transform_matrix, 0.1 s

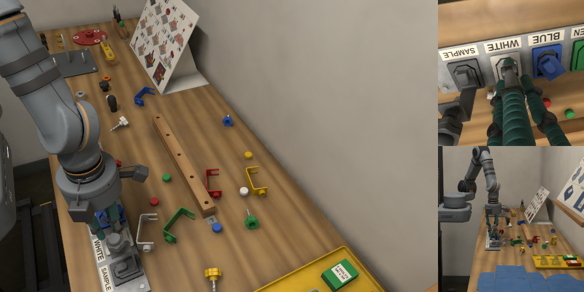R 307 -100 59, 3 2 -100, -55 83 0, 27. Base. Camera 318 -529 672, 36 63 -69, 89 -46 4
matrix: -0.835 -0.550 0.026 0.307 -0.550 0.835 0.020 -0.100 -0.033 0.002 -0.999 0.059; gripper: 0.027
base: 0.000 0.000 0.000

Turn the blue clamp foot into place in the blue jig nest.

matrix: -0.666 -0.738 0.112 0.305 -0.728 0.675 0.117 -0.078 -0.162 -0.004 -0.987 0.073; gripper: 0.025
